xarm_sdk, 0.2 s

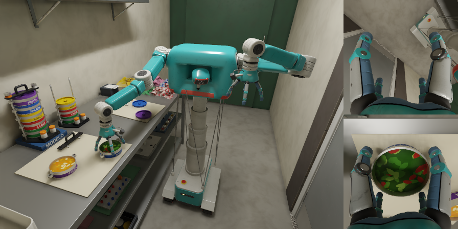R 612 -350 49, 0 0 -100, 71 -70 0, 126, tips 0 -73 123, 72 0 123, 0 72 123, -72 0 123. L 408 278 340, 0 0 -100, 0 -100 0, 126, tips 0 73 123, 73 0 123, 0 -73 123, -73 0 123. Base. Camera 1307 241 696, -83 -29 -47, -33 94 0
right.set_servo_cartesian([611.6, -350.0, 48.9, -179.8, 0.2, 45.4])
right.set_gripper_position(850)
right.move_thumb(0.0, -72.7, 123.3)
right.move_index(72.3, 0.0, 123.4)
right.move_middle(0.0, 72.1, 123.3)
right.move_ring(-72.4, 0.0, 123.3)
left.set_servo_cartesian([408.0, 278.1, 340.2, 180.0, 0.1, -0.1])
left.set_gripper_position(850)
left.move_thumb(0.0, 72.7, 123.1)
left.move_index(72.8, 0.0, 123.1)
left.move_middle(0.0, -72.8, 123.1)
left.move_ring(-72.8, 0.0, 123.1)
base.move(0.0, 0.0, 0.0)

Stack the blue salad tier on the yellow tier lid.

right.set_servo_cartesian([611.6, -350.0, 36.2, -179.9, 0.1, 45.4])
right.move_thumb(0.0, -72.4, 123.4)
right.move_index(71.9, 0.0, 123.4)
right.move_middle(0.0, 71.7, 123.6)
right.move_ring(-71.9, 0.0, 123.5)
left.set_servo_cartesian([407.8, 278.1, 340.3, 180.0, 0.1, -0.1])
